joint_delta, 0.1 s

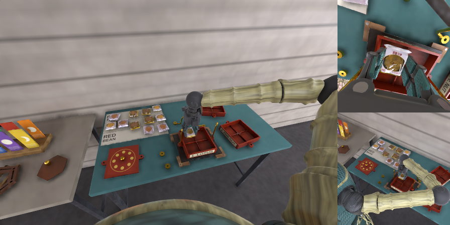R joints 108 55 61 123 91 72 -118, 613 -228 97, 0 0 -100, 6 -100 0, 51. Torso joints 618. Base. Head -10 41. Camera 133 -15 694, 74 -13 -66, -17 -98 0

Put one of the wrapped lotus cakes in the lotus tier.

R493496495499492492504499 B500500500 E501500
